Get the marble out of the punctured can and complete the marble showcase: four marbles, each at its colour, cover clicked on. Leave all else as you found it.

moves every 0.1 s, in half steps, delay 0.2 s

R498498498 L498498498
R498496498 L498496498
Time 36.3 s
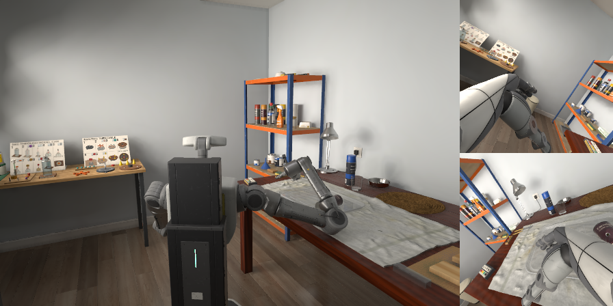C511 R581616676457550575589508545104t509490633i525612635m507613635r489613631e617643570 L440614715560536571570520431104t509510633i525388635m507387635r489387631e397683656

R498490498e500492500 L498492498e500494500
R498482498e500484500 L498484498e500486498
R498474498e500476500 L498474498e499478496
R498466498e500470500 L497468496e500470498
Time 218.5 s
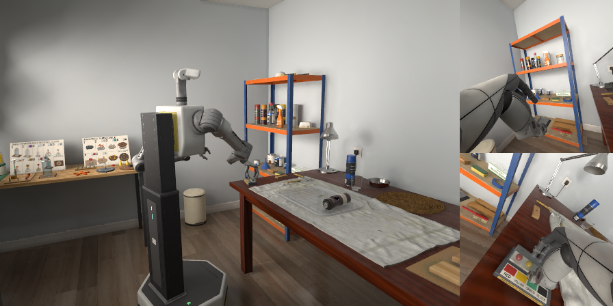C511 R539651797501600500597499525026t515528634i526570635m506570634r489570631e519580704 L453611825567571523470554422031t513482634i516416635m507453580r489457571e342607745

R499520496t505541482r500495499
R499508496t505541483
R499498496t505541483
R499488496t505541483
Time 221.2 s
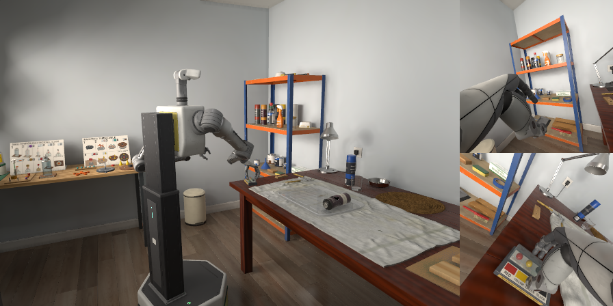C511 R539651797500600499597500525050t513517634i525583636m507584635r488584632e521580703 L453612825567571523470554421031t513482634i516416635m507453580r489457571e341607745

R501438496t499496500i500505500m500505500r501504500
R499424496t500499500i500501500m500501500r500501500e529470501
R500414498t499497500i500503500m500503500r500504500e529462505
R500410498t500499500i500501500m500501500r500501500e527462505
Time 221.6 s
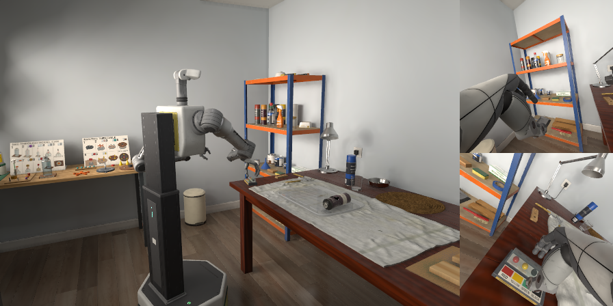C511 R539642797500600500597500525055t513515634i525586636m507586635r489587632e526576702 L453612825567571523470554421031t513482634i516416635m507453580r489457571e341607745

R500406498t499496500i500505500m500505500r500505500e523464506
R500410498t499493500i500507500m500507500r500507500e520464506
R500440498t498490500i500510500m500510500r500510500
hold
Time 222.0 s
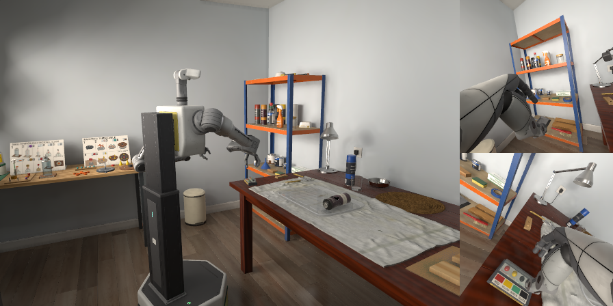C511 R539623797501600500597499525062t512512634i525590636m507590635r489590632e532569702 L453612825567571523470554421031t513482634i516416635m507453580r489457571e341607744

hold
hold
R499498496
hold
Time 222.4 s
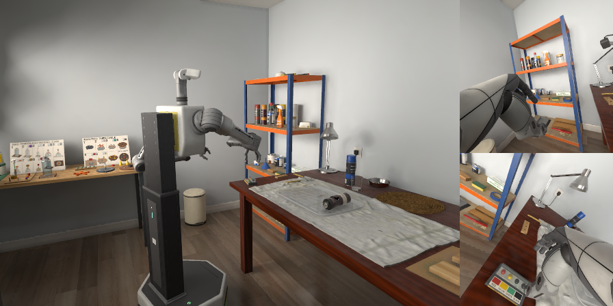C511 R539618797500600500597500525079t511504634i525598636m507598635r489599632e532567702 L453612825567571523470554421031t513482634i516416635m507453580r489457571e341607744

hold
hold
hold
hold
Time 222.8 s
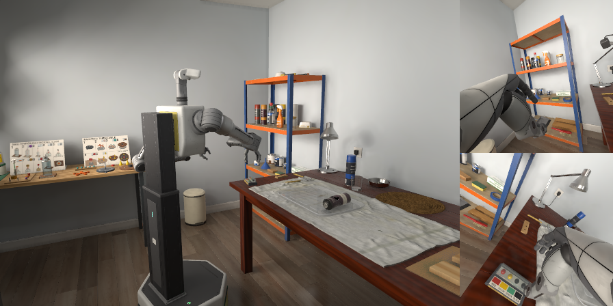C511 R539618797500600499597500525079t511503634i525598636m507598635r489599632e532567702 L453612825567571523470554421031t513482634i516416635m507453580r489457571e341607744

hold
hold
hold
hold
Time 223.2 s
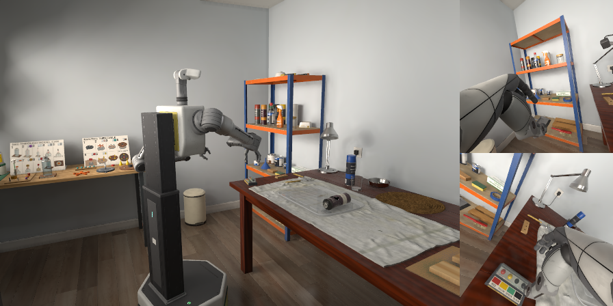C511 R539618797500600499597500525079t511503634i525598636m507598635r489599632e532567702 L453612825567571523470554421031t513482634i516416635m507453580r489457571e341607744

done
